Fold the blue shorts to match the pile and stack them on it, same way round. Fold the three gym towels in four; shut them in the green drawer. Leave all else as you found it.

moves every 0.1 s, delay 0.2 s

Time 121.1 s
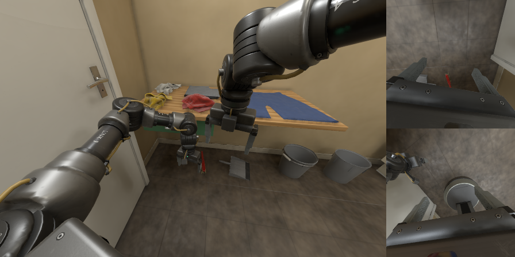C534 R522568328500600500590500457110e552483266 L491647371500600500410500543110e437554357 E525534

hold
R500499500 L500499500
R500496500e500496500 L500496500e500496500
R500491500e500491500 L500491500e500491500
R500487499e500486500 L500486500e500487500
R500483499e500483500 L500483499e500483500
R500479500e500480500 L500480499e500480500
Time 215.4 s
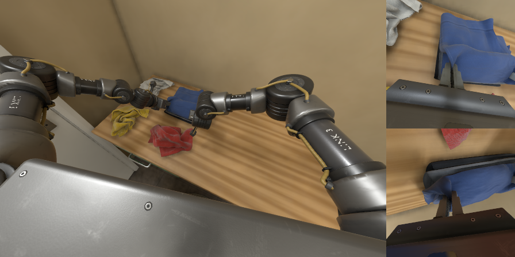C556 R505643372500570571402484516008e561563319 L460643393544571555584489448004e382557332 E512556

R500505498 L499505499
hold
hold
L500500500
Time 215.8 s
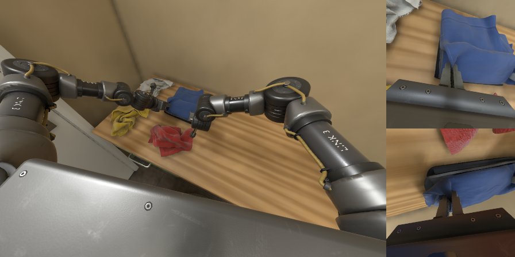C556 R505646371500570571402484516008e561565319 L459645393544571555584489448004e382559332 E512556

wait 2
R501500500502500499500 L499500499502500500500
R500501499504500498500 L499501499503500499500
R500502498506500498500 L499502499505500497500
R500502498507500497500 L499502498507500497500
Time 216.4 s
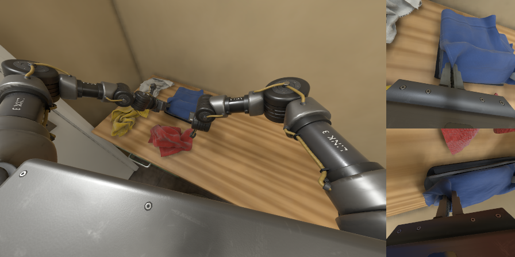C556 R505646371501569572402485515008e560565319 L459646393544570556584489447004e382559332 E512556

R500502498508501497500 L498502498508500496500
R500501497508501497500 L498501498509500496500
R500502497508500497500 L498501498509500496500
R501501498508500497500 L498502498509500497500
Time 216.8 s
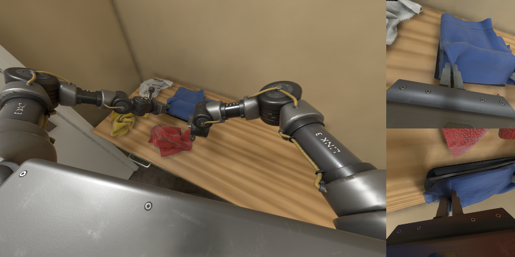C556 R505646370503561579402487514008e558568319 L459646392547562562584490446004e379564330 E512556

R501501498509500497500 L498502498508500497500
R500502497508500497500 L498502498508499496500
R500502497507501498500e499516497 L497501498507499497500
R501501498505501498500 L497501499505500498500
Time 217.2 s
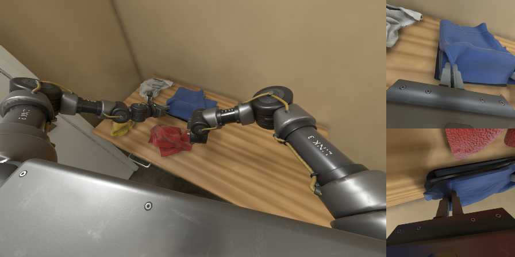C556 R505647369505551586401489512008e555571318 L459647391550552569583492445004e377569327 E512556

L498500500503500499500
L499501500
hold
hold
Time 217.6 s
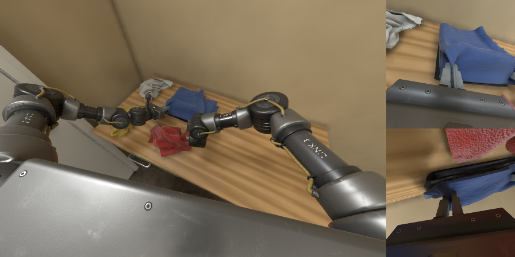C556 R504647369506546589401491512008e554576317 L458647391552546572583493445004e376573325 E512556

hold
R502501499500500500497 L498500501500499501508
R503501499500500500503 L498500501500500500510
R504501499 L497500502500500500505
R505500498499501500513 L496500502500499501508
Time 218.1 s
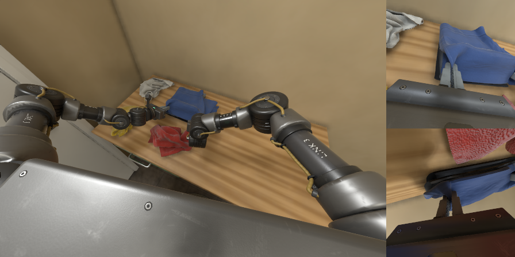C556 R504647369506546589401491511007e554575317 L458647391552546572583493445004e376574325 E512556

R505500498 L497499501
R505500498500501500510 L497499501500500500515
R504500498 L497500501
R504500497500500501510 L497500502500500500507
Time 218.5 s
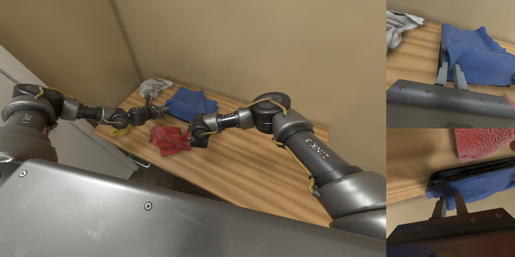C556 R506647368506546588401491512027e556576317 L457647391551547572583493445022e376573325 E512556

R504500497 L497499501
R504499496500500500504 L497498499500500500504
R502497493 L496496496e497495499
R500494491499500500500 L494494494499500500500
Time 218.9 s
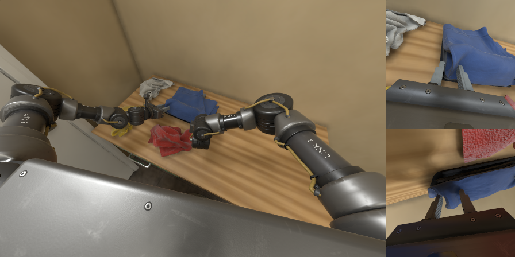C556 R508647367506546589401490512045e558577316 L455647392551547572583493445034e375573324 E512556

R499492489498500501500e515522492 L493492492498500501500
R498491487498500501503e519533488 L492491490498500501500
R497490486498500501500e518541482 L492490489498500501500e486493489
R497489486e515544478 L492489489498500501503
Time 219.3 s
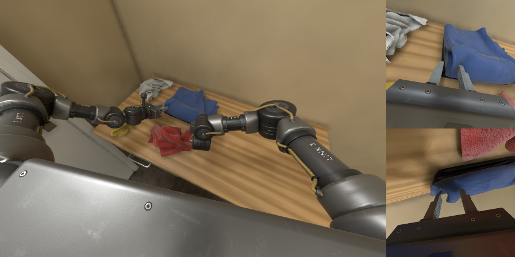C556 R508645363506548587401490512048e562582315 L453644389551548571583493445034e373570323 E512556

R498489485499500501500e512545474 L491489488498500501500
R498489485498500501500e508544472 L491488489498500501505
R501487485497500501500e506543468 L490487490497500501500
R505485485496501501503e504543464 L490486491496500502500
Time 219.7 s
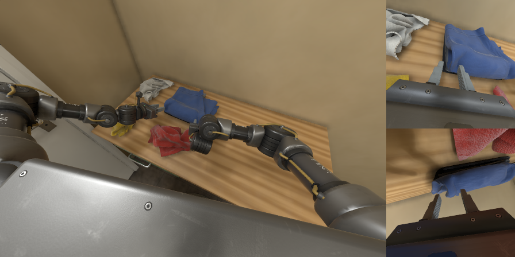C556 R507640357505551586401489512048e568600306 L449640384550551570584492446039e367567319 E512556

R509483483493501501500e498548454 L487484493494499503500
R513481482490502501500e484552444 L486482495492499505504
R518479482489502501500e465548440 L484480497491499506500
R520480483489502501500e455536447 L484480498492499506500
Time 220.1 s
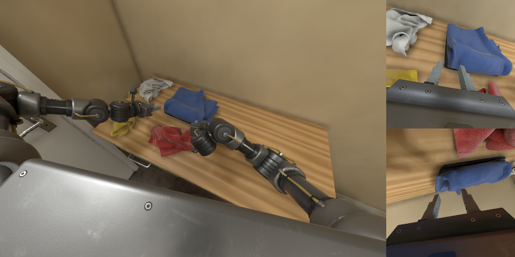C556 R509635351505558581402489515051e569619290 L444634381548557567584492447043e362560314 E512556

R515488489493502501500e478517472 L489487499495499503500
R506495496497501500500e508502497
Re525495510 L500500500
Re526493512
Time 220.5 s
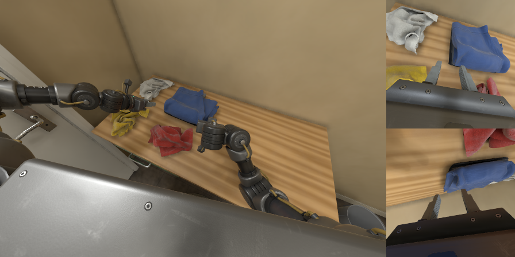C556 R516628345506568573402489519051e556634271 L439628381543565562585492449043e359552312 E512556

Re525492511
R503495496498501501500e511498503 L497496499498500501503
R511487489493502501500e486508488 L491488499495499503500
R517483485490502501500e472511482 L487482498493499505500
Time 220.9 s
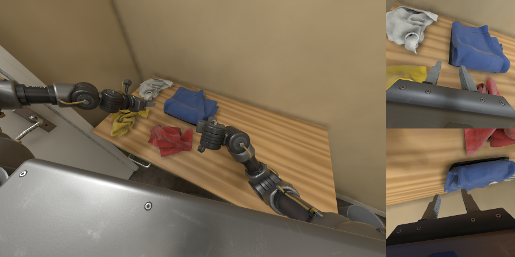C556 R516627345507569572402490519051e566631275 L439627380543567561585492449045e358551311 E512556

R516484485490501501500e488503494 L487482498493499505500
R511490490494501501500e515494511 L488485498493499504500
Re519493512 L491488499494499504500
L496494500
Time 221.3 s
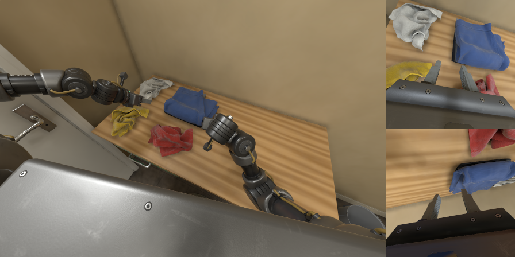C556 R522622340507577563403490522051e560634271 L434621380539574556586492450046e358547311 E512556

hold
hold
hold
R500500500499500500500 L506502501501499500508
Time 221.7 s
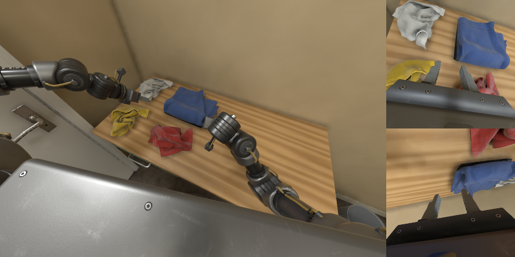C556 R522621340507578563403490522051e565632273 L432619379536577553587493451046e358543311 E512556

L513503502502499500517
L520504503503499499500
L523505504504499499513
L527507504505498500500
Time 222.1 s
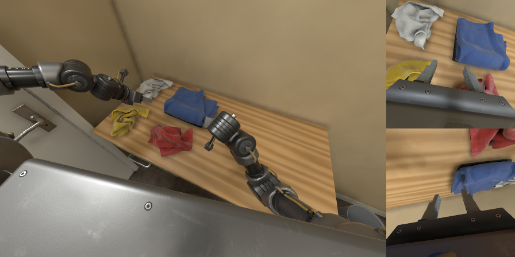C556 R522621340507578562403491523051e564632273 L436620380536576555587493452063e359544312 E512556

L531507505506498500513
L534507505507498499500
L534508505507498499512
L533508506506497499500e528508525
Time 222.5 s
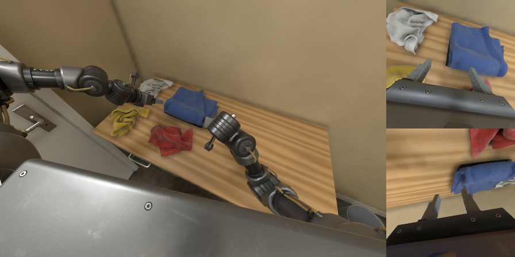C556 R522621340507578562403491523051e564632273 L447623382535571561589496454089e366546320 E512556

L532509507506497499505e530508524
L532511509505498500500
L530514510
L527515512501500500500
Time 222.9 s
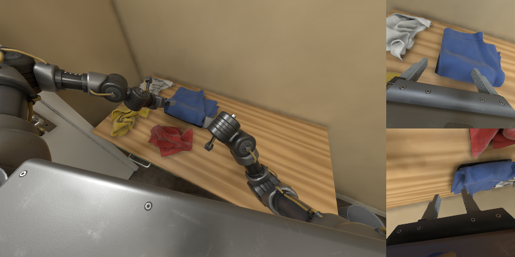C556 R522621340507578562403491523051e564632273 L461626384533565568590499457106e378549330 E512556

L524516513501500499504
L521517512
L517516510500500500500
L513515507
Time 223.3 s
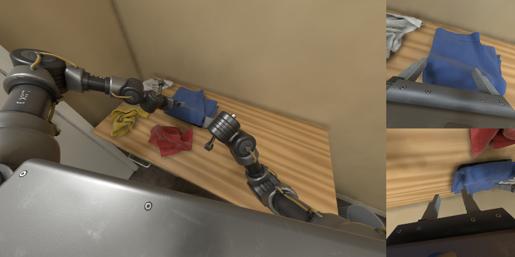C556 R522621340507578562403491523051e564632273 L472633390533564569590500457110e389555337 E512556

L508514504
L503514501
L500513500
L500514500
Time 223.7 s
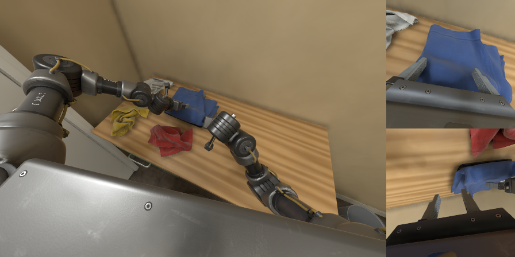C556 R522621340507578562403491523051e564632273 L476639392533564569590500457110e396560340 E512556

L500513500
L500513500
L500512499
L500511500e504504501
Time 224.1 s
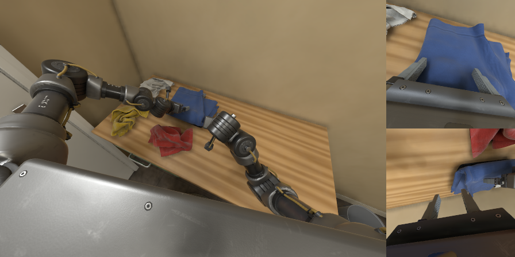C556 R522621340507578562403491523051e564632273 L476646392533564569590500457110e397565340 E512556

L500510500
L501508500
L501506499
L500504500
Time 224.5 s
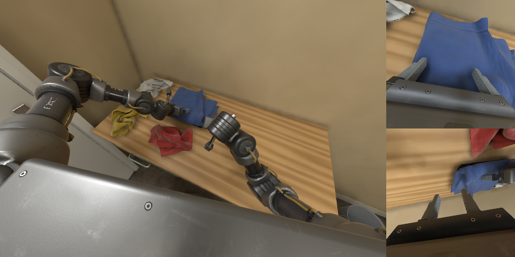C556 R522621340507578562403491523051e564632273 L476649392533564569590500457110e399566340 E512556

hold
hold
hold
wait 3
L500501501
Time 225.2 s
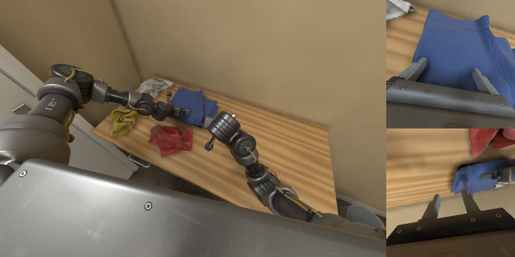C556 R522621340507578562403491523051e564632273 L477651392533564569590500457110e399567340 E512556

hold
hold
L500501501
hold
hold
hold
L500501501
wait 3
L501497501500500500496
L501493501500500500490
L501488502
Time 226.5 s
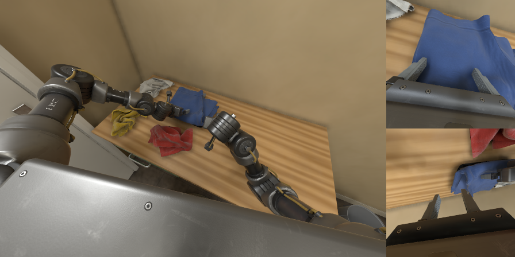C556 R522621340507578562403491523051e564632274 L477651393533564569590500457110e399568340 E512556

L501485503500500501490
L502483504500500501490
L503483505500500500491
L505484509499500500500
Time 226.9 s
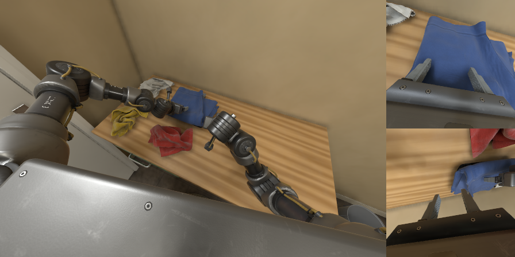C556 R522621340507578562403491523051e564632273 L477646394533564569590500457090e399565340 E512556

L508488514499500500483
L512492521498500501500
L515496526498500501480
L517499530498500501500
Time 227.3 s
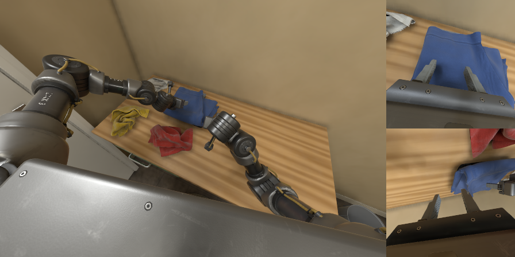C556 R522621340507578562403491523051e564632274 L480640400533565568590500457064e402561342 E512556

L518501531498500501480e532498509
L518501532497500502500
L518500532497500502480
L518502530
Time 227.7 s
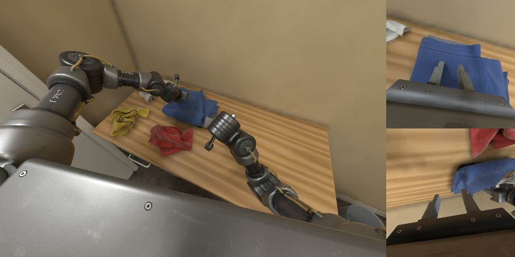C556 R522621339507578562403491523051e564632273 L487640411532568566590500457030e411560345 E512556

L516505527498500501495
L515508522
L513510517
L512514512
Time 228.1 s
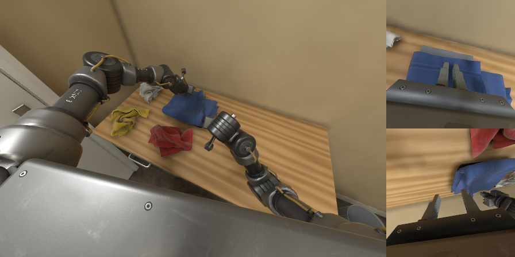C556 R522621340507578562403491523051e564632273 L494641423531571564590500457011e425562347 E512556

L511515509
L510514506
L510512504
L511508501
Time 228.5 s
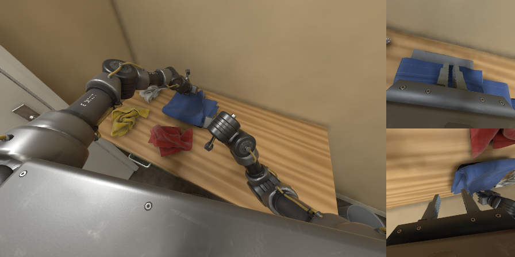C556 R522621340507578562403491523051e564632273 L499647428531571564590500457011e435567346 E512556

L512505498
L513502495
L512501495
L513500494
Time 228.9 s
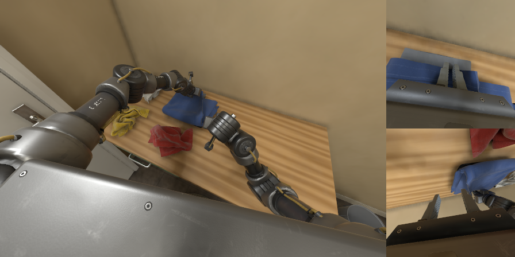C556 R522621340507578562403491523051e564632273 L503651428530571564590500457011e442571345 E512556

L512500495
L512500494
L512500494
L512500494
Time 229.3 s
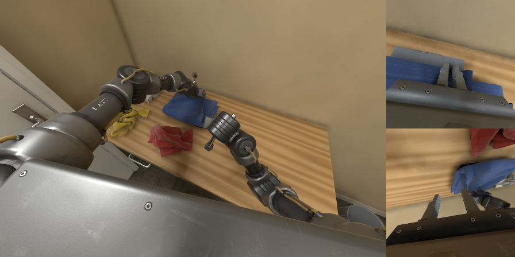C556 R522621340507578562403491523051e564632273 L509651426530571564590500457011e445572345 E512556

L512500495
L510500496
L510500496
L508500497
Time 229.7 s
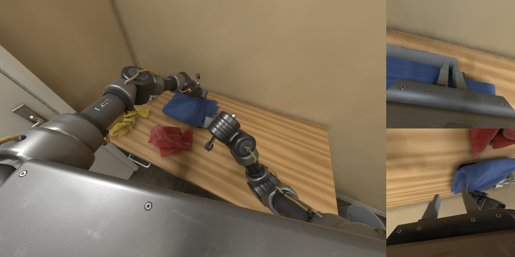C556 R522621340507578562403491523051e564632273 L513651423530571564590500457011e448572344 E512556

L506500497
hold
hold
hold
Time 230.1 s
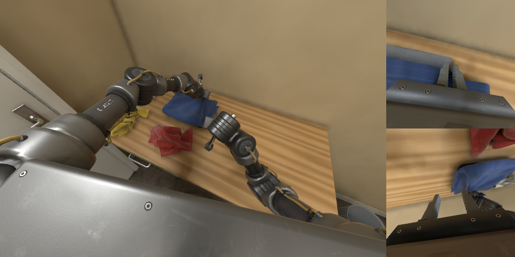C556 R522621340507578562403491523051e564632273 L516651422530571564590500457011e451572344 E512556

L500495499
L500491499500500500505
L499486499
L498484498500500500509
L497480497
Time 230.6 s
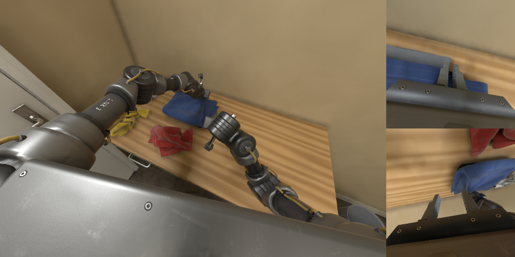C556 R522621340507578562403491523051e564632273 L516649422530571564590500457011e450571344 E512556

L495479494499500500504
L488478491498500501500
L482477486496500502504
L474478481493500503500e472471505
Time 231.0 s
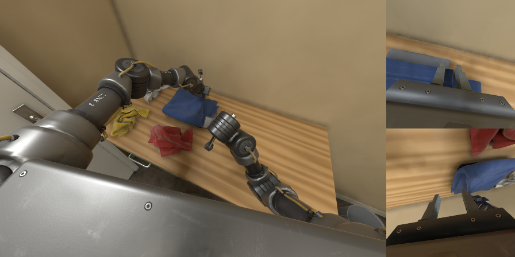C556 R522621340507578562403491523051e564632273 L515642420530571564590500457024e445565346 E512556

Re502500501 L467479477490500504504
L462480473489500505500
L460479471489500505504
L458481470489500506500
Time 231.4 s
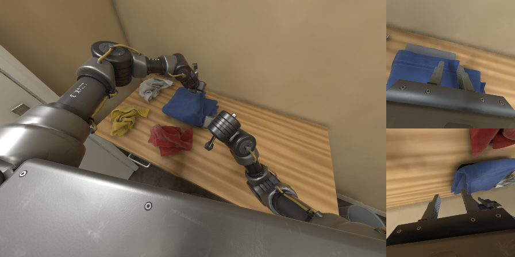C556 R522621339507578562403491523051e564631274 L503631412527579556590500457032e431551348 E512556

L458480471489499506505
L459480470489500505500
L459481470488500505503
L459482470488500505500
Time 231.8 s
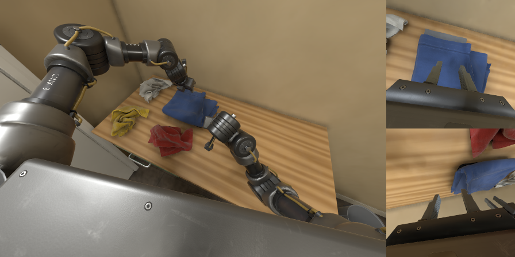C556 R522621340507578562403491523051e564632274 L487623400521587544590500457041e417541346 E512556

L461485471489500505500
L463490472490500505500
L465494473490500505500
L466498474490500505500
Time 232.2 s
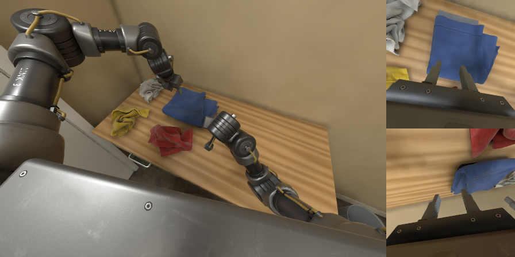C556 R522621340507578562403491523051e564632274 L472616390516593532590500457044e408536343 E512556

L467500474491500504503
L468501474491500504500e482487490
L468500474491500504504e483484489
L469500475491500504500e486487490
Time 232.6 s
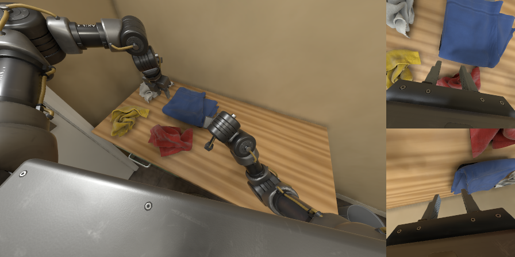C556 R522621340507578562403491523051e564632274 L456615377509598519590500457047e396532338 E512556

L470500475491500504500e487488490
L473500478492500504500e488489491
L475500481493500504500e488494492
L480500485495500503500e490499494
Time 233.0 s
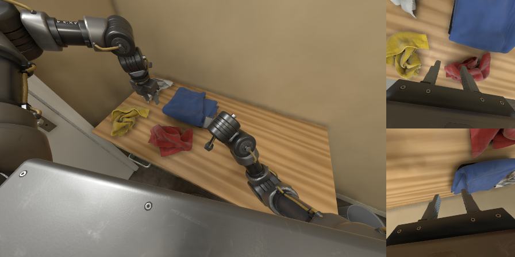C556 R522621340507578562403491523051e564632274 L445615369504600508590500457048e391527335 E512556

L485500488496500502500e492499495
L492500493
L497500497
L500499500
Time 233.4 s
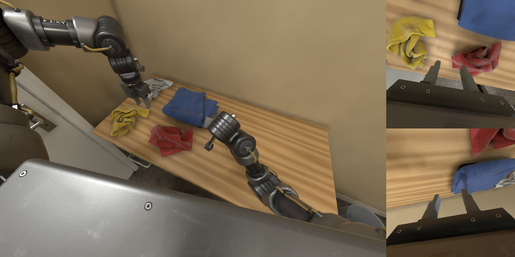C556 R522621340507578562403491523051e564632274 L436615362500600501590500457048e387526332 E512556

hold
hold
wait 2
R499498501501500500500
R494495505504499501500
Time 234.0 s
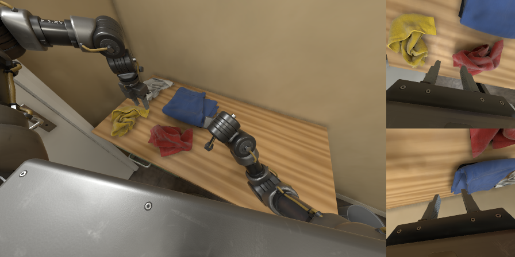C556 R522621340507578562403491523051e564632274 L435615361500600500590500457048e386526332 E512556

R488490510507498503500
R480484515510496504500
R472478518513494506500
R464474519515492508500
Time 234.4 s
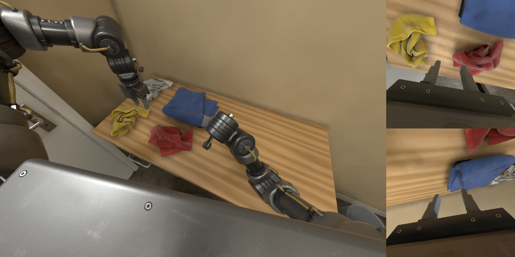C556 R519619342504574567403487520051e565631275 L435615361500600500590500457048e386526332 E512556

R456470518517489509500
R448468515517485511500
R442470508515482512500e505477526
R437473500513479513500e505474528
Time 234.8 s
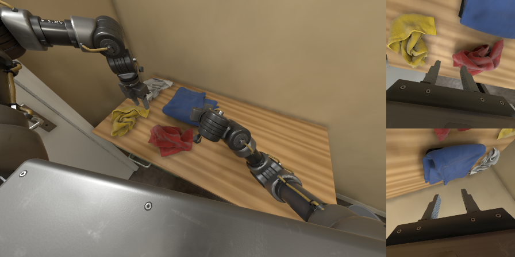C556 R500606351484554582404472499051e568622287 L435615361500600500590500457048e386526332 E512556

R435479490510475513500e507468529
R435489480504472511500e507465530
R441501471498471508500e507461529
R449513464492470504500e507456529
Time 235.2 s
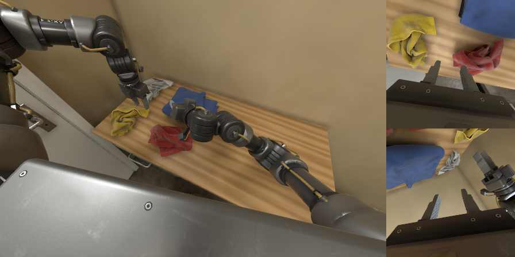C556 R474597348449537578416459465051e570609299 L435615361500600500590500457048e386526332 E512556

R462524459486471499500e507450530
R479532458481474494500e506443529
R497537460478478488500e505438527
R514537467477484483500e502434523
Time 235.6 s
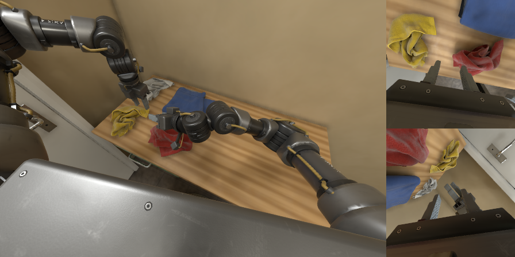C556 R457606332424547545435450443051e572590311 L435615361500600500590500457048e386526332 E512556

R527533475479490479500e499432519
R538527483480495476500e495431514
R545520490483500475500e494436509
R550514496485505475500e492438505 Le500500500
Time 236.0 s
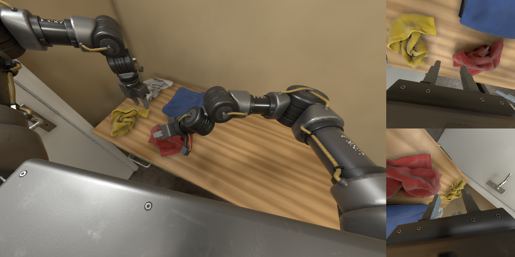C556 R464618322433572518432450446051e573570317 L435615361500600500590500457048e386526332 E512556

R553509501487509475500e492443501
R554502505489511476500e490445497
R552497506492513478500e491451495
R549494507494514480500e491456493
